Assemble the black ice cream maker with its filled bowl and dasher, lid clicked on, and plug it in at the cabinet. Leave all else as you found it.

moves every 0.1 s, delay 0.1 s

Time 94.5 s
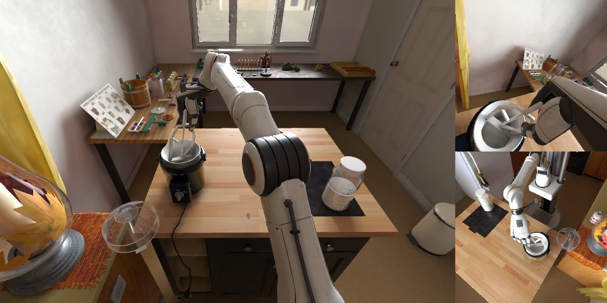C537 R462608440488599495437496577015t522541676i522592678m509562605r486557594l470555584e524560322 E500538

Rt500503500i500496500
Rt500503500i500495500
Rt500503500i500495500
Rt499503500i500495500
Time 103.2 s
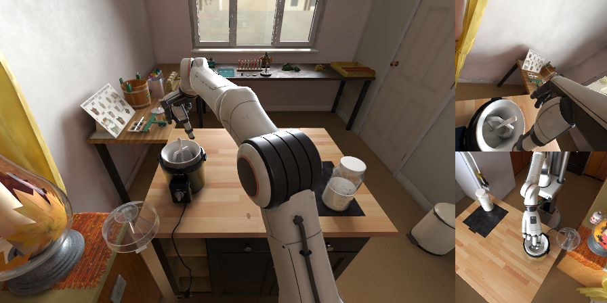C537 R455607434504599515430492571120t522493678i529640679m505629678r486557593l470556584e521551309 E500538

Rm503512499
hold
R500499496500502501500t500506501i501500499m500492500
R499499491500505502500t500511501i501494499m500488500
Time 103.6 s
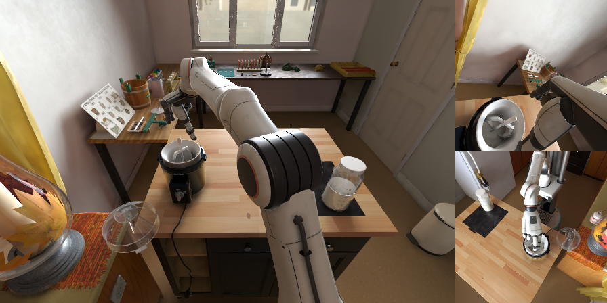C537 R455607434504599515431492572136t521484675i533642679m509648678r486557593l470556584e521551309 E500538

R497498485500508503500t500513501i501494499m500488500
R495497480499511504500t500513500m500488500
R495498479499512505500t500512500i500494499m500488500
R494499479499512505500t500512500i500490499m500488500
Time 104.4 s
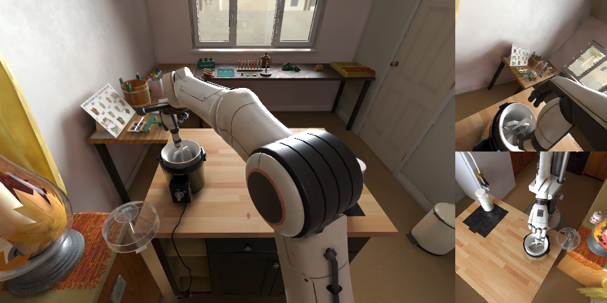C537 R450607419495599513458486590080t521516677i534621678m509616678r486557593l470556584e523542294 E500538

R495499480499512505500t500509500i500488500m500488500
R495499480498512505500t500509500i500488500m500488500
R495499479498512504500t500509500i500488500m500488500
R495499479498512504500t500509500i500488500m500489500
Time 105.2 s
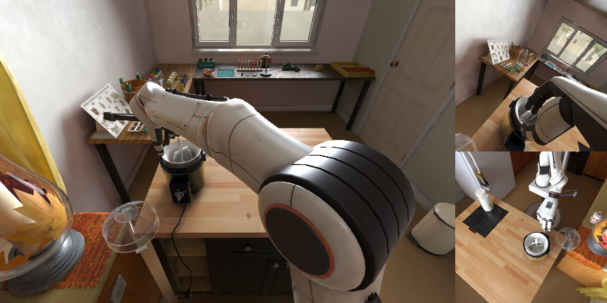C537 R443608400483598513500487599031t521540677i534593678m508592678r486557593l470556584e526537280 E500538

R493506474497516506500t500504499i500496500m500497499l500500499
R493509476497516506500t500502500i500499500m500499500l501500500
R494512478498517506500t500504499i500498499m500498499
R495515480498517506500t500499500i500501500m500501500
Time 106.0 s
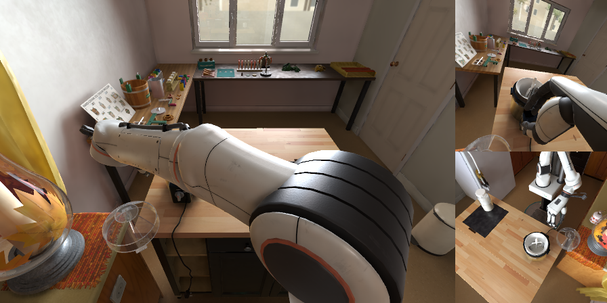C537 R437621383471594520550497587028t521542676i534591678m508591677r486557593l470556584e522537277 E500538

R499527491499514505500
R499527492499513505500
R500528492498513505500
R499528492498513505500
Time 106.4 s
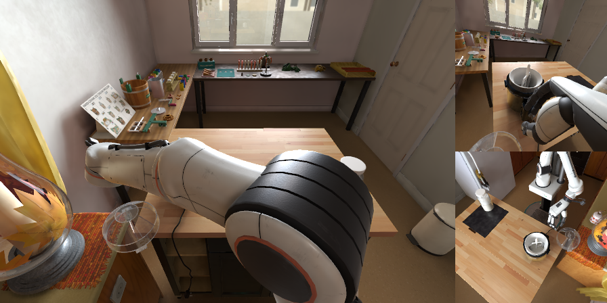C537 R437631381469592524565502576028t521542676i534591678m508591677r486557593l470556584e518539279 E500538

R499527492499513505500
R499527492499513505500
R499527492498512506500
R499527492498512506500
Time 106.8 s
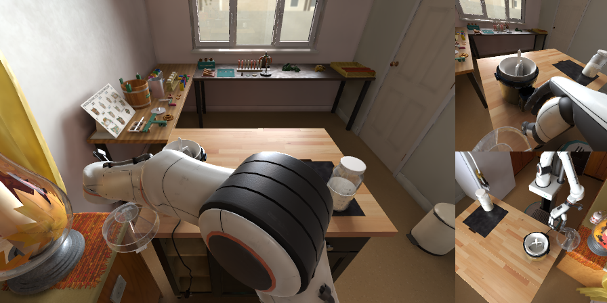C537 R435644378467590529578509562028t521542676i534591678m508591677r486557593l470556584e512541282 E500538

R500526493498512505500
R499525493499512504500
R499521494499511504500
R500515495499508503500
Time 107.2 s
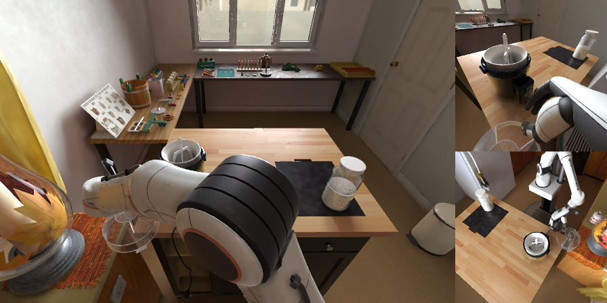C537 R435656375466588534588517545028t521542676i534591678m508591677r486557593l470556584e505545285 E500538

R501508496499504502500
R501503498
hold
hold
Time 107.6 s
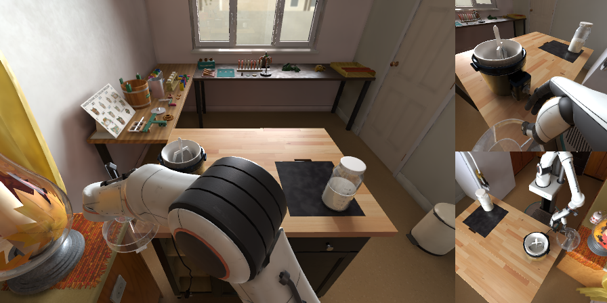C537 R434659374466587535589519541028t521542676i534591678m508591677r486557593l470556584e504546286 E500538

hold
hold
hold
R500499500
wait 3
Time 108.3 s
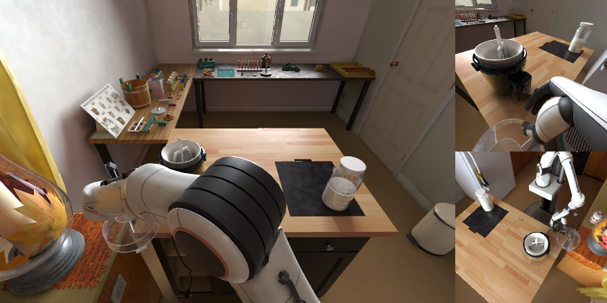C537 R434659374466587534589519541028t521542676i534591678m508591677r486557593l470556584e503546286 E500538

R499510503
R497520507
R496522508501500501500
R496519506
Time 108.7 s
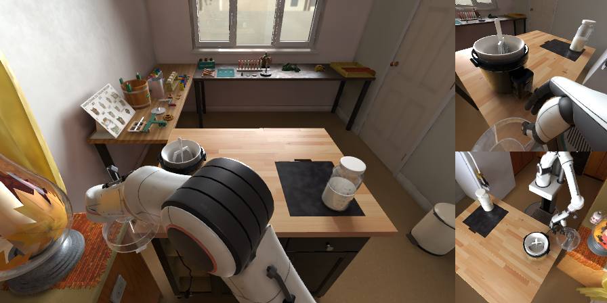C537 R433665376466587534589519541028t521542676i534591678m508591677r486557593l470556584e501548288 E500538

R498516503
R499515503
R499515502
R499513502
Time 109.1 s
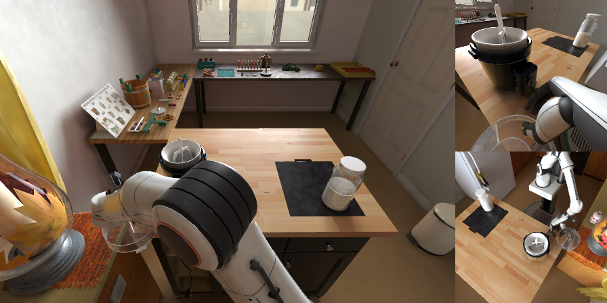C537 R431673378465587535589519541028t521542676i534591678m508591677r486557593l470556584e496553291 E500538

R500508500
hold
R501499499
Rt500502500i500498500m500499500
Rt500504500i500495500m500496500
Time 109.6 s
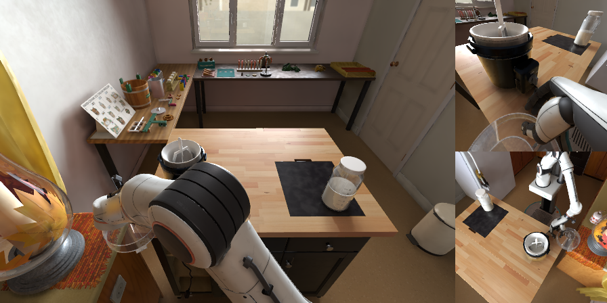C537 R431675379465587535589519541028t521542676i534591678m508591677r486557593l470556584e495554292 E500538

hold
Rt500503500i500495500m500496500
Rt500503500i500495500m500496500
Rt500503500i500495500
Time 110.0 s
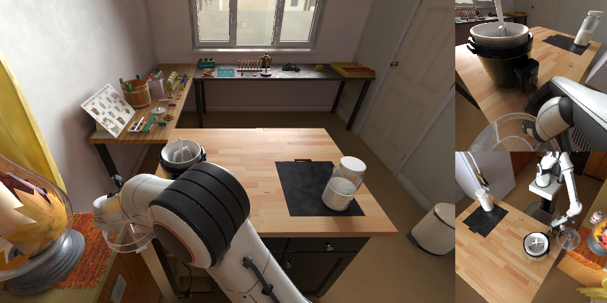C537 R431675379465587535589519541019t522546676i534586678m508587677r486557593l470556584e495554292 E500538

Rt500503500i500495500m501496500
Rt500503500i500495500m501496500
Rt500503500i500495500
Rt500503501i500495500m500496501
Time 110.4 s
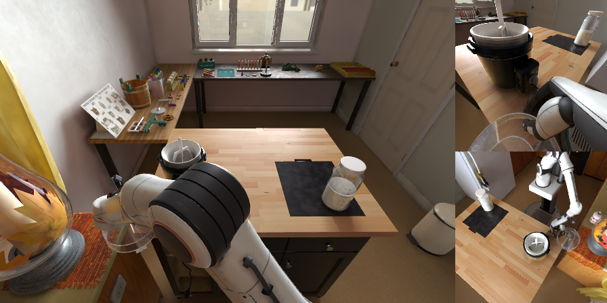C537 R431675379465587535589519541010t522549676i534579678m509582677r486557593l470556584e495554292 E500538

Rt500503501i500495500m500501501
Rt499504500
Rt499506500
Rt500502499m499498499
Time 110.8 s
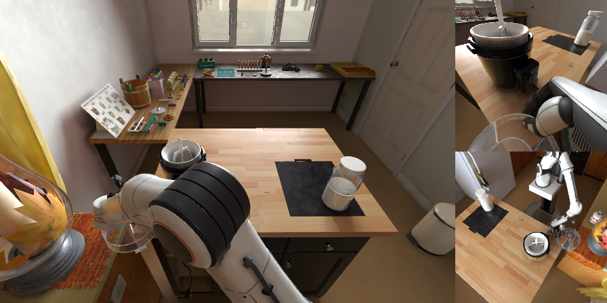C537 R431675379465587535589519541004t522553677i534574678m509581678r486557593l470556584e495554292 E500538

Rt502515495i498492497m499491497r500501498l500500498
Rt503529488i496485494m499485493r500500496l500500496
Rt505539481i494480490m499481490r500500496
Rt505538482r500500496l501501496
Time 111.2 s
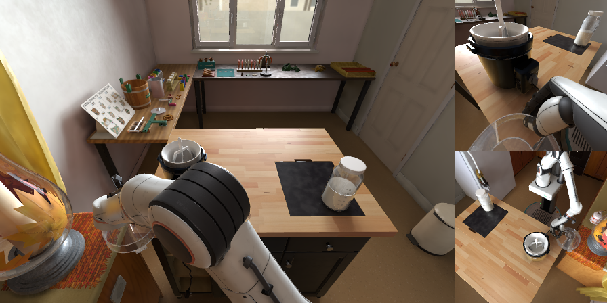C537 R431675379465587535589519541000t521556676i534572678m509579678r486557591l470556582e495554292 E500538

Rt505538482i495480491r500500496l501501496
Rr500501496
R501496499r500501496l500501497
R501487498i491482492m497482491r499501496l500501497
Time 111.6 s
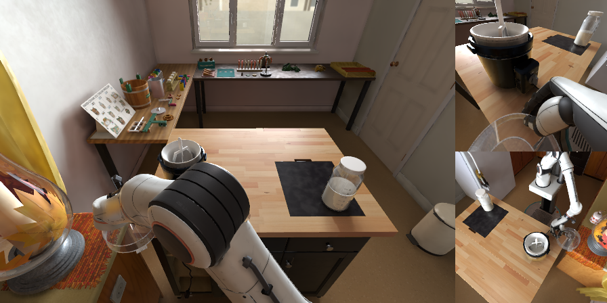C537 R431675379465587535589519541000t522556676i538571677m511578677r487557586l470557577e495554292 E500538

R501478497
R501471497t505539482r499501497l500501497
R501469497
R501473497
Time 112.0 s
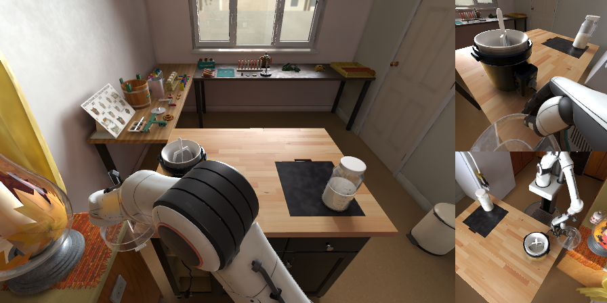C537 R431666378465587535589519541000t521556676i536571678m509579677r486558581l469558574e499550289 E500538

R501480497t507538482i492481491r500502499l500501499
R500488499
hold
Rt510538482i499479490r499502499
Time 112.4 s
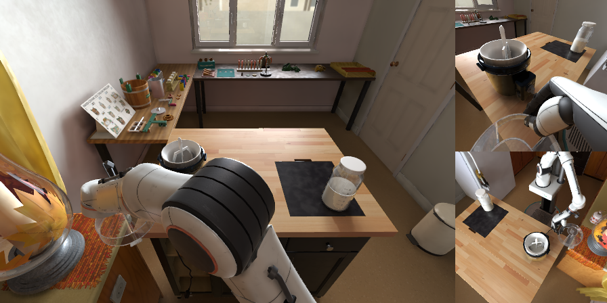C537 R431659377465587535589519541000t518556676i529573678m509578677r486560580l469559573e501548288 E500538

hold
R501496500
R502486503500498501500
R503474508500496501500
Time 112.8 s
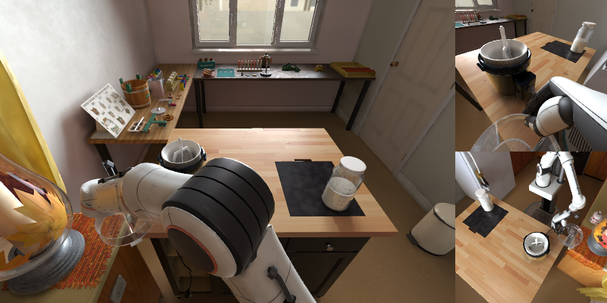C537 R431658378465587535589519542000t519556676i534571678m509578677r485561580l469560572e502547287 E500538

R504463513500494501500
R505456516500492501500
R505450518500491501500t510539482i494481491
R505448519500491501500
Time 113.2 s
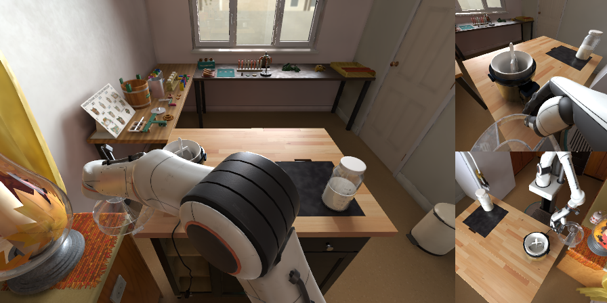C537 R432642383461587531584519551000t519556676i534571678m509578677r485561580l469560572e510543285 E500538

R505448522500490501500
R507452525500490501500
R509456531500488501500
R511460535500487501500
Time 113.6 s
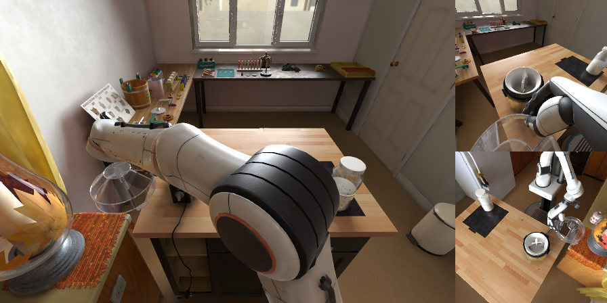C537 R434623392457586526577520561000t520556676i534571678m509578677r485561580l469560572e515541285 E500538

R514466538501486502500t511539482
R515472539501486502500
R516478540501487502500
R515483540502487502500
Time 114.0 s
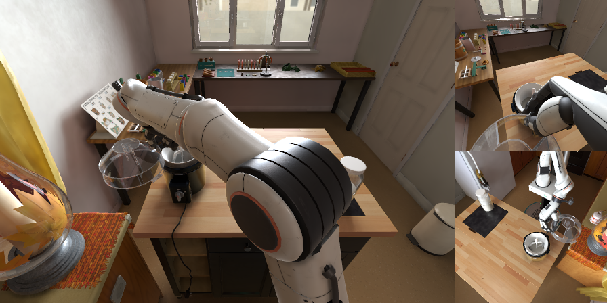C537 R439607410451586515560521577000t520556676i534571678m510578677r485561580l469560572e519542292 E500538

R515489538501488502500
R514492536501489501500
R514496537501489501500
R514500537501488502500t512539482
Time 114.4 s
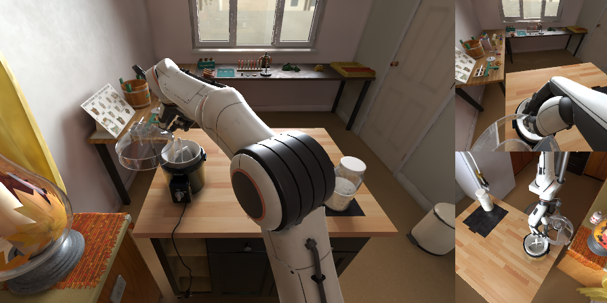C537 R444603424449586507546520586000t520556676i534571678m510578677r485561580l469560572e519545299 E500538

R516506539501488502500
R517511539501489502500
R516515539501489502500
R515517536501490502500
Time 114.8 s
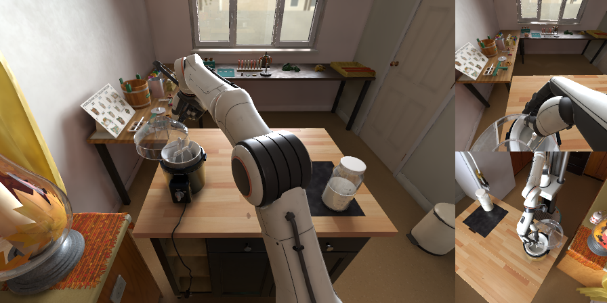C537 R451606443448585497527520594000t520556676i534571678m510578677r485561580l469560572e519558318 E500538

R512515529500492502500
R509511519500495502500
R504505508
Rt513539482
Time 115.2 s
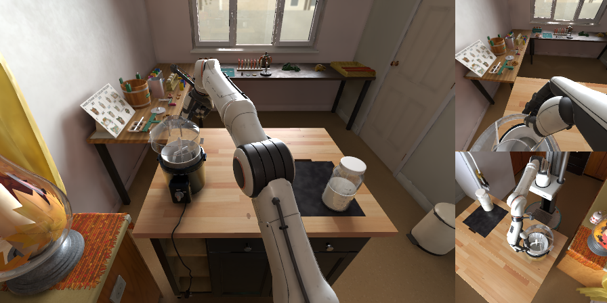C538 R455611453447585492517520597000t520556676i534571678m510578677r485561580l469560572e520567327 E500538

hold
hold
hold
hold
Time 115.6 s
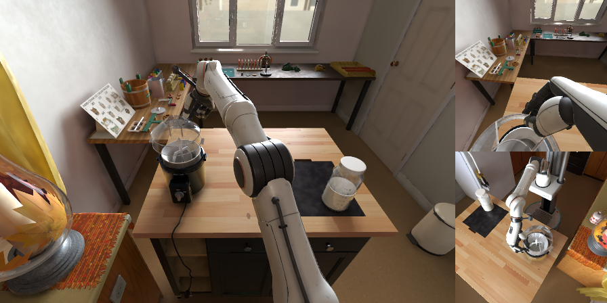C537 R455611454447584492517519597000t520556676i534571678m510578677r485561580l469560572e520568328 E500538

hold
R501499498
hold
Rt514539481i494480490
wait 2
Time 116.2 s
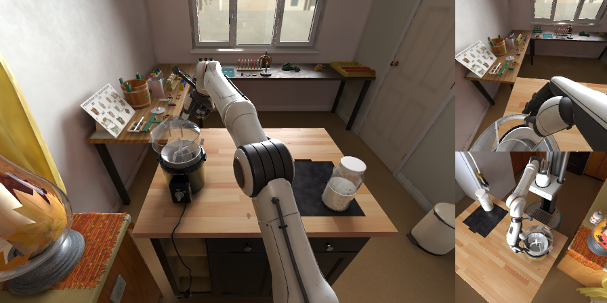C537 R455612454447584493517519597000t521556676i536571678m510578677r485561580l469560572e520568327 E500538

R503504498499500499500
R505512498498500498500
R506517499498500497500
R506517499498500497500
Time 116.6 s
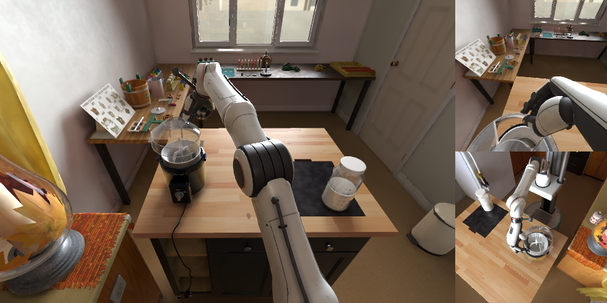C537 R456614454448585492517520596000t524556676i539570677m509578677r485561580l469560572e520568328 E500538

R504514498
R502513498i489480490
R502512498
R501512498
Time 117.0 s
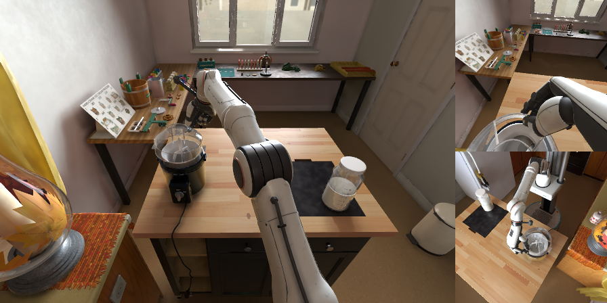C537 R457622454450586490518521596000t523556676i536571678m509578677r485561580l469560572e520569328 E500538

R501511499
R500509501m499487493
R501509501
R500511501
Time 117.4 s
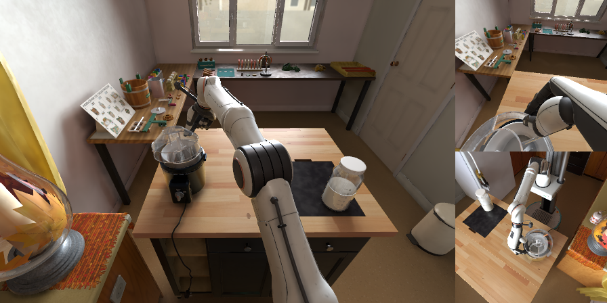C537 R457627454450586490518521596000t523556676i529574678m509575675r485561580l469560572e520569328 E500538

R500510499
Rt509539482
hold
hold
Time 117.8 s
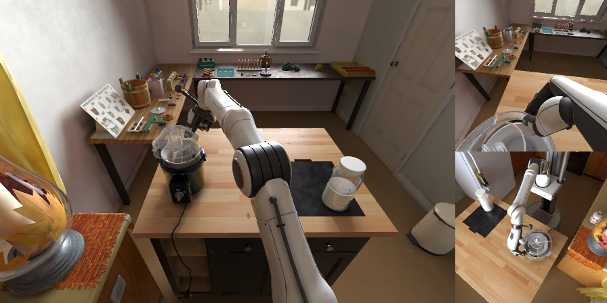C537 R457629455450586490518521596000t524557676i529575678m509575676r485561580l469560572e520570329 E500538

R500494498501500500500
R500486498502499501500
R501481498504497502500
R503481498506497502500t508538482i498475489m499488494
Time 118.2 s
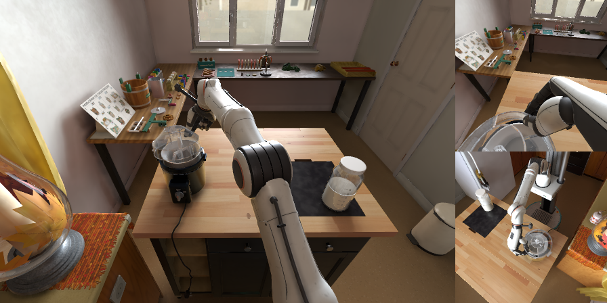C538 R457627455450586491517520597000t523556676i529574678m509575676r485561580l469560572e520569328 E500538

R503486496508496503500
R503491495509495504500
R504494495508495504500t505540482i493480491m498486493
R503494495508495504500
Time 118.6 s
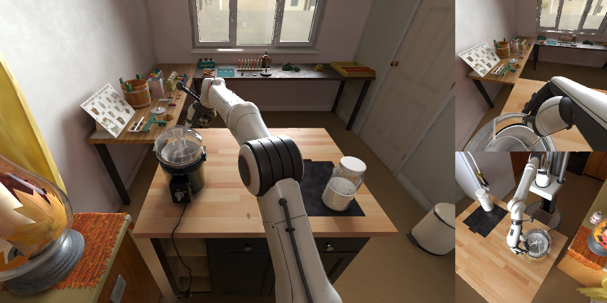C537 R457622454447585498510509599000t525555677i537571678m510577677r485561580l469560572e523562323 E500538

R503494495508496503500t503541481i490483492
R503495496506497502500
R502497497503498502500
Rt504540481i494479490m498487493
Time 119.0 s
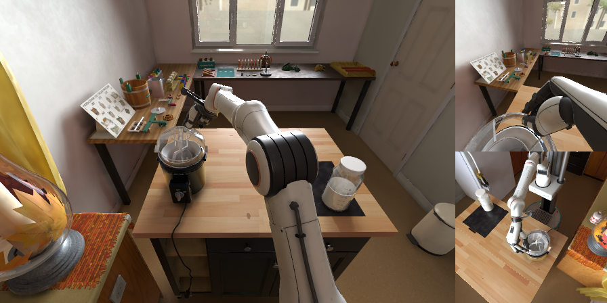C537 R458620453444583504503497600000t525555677i533572678m509576677r485561580l469560572e525557319 E500538

hold
Rt504540481i498477489m499488494
Ri503474488m500491496
Rt503539481i499474488m500493497
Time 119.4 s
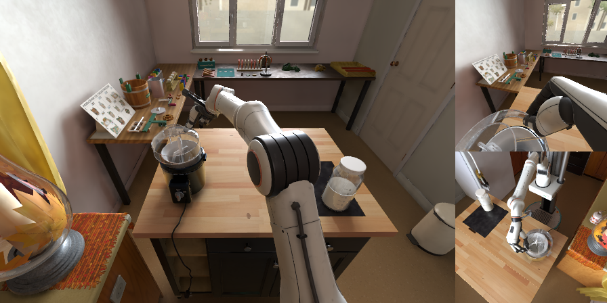C537 R458620453443582504503496600000t524556677i527574678m507573675r485561580l469560572e526557318 E500538

R502498499t498540481i493480491
Ri493482492m500489495
hold
R501498498
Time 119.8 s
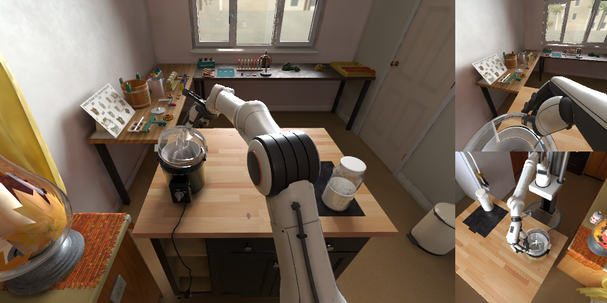C537 R458620453443582504502496600000t527555677i537571678m508576677r485561580l469560572e526557318 E500538

Rt499539481i494479490
hold
R501498499498501499500t500539482i498476489
R501497499496502496500i503474488m500491496
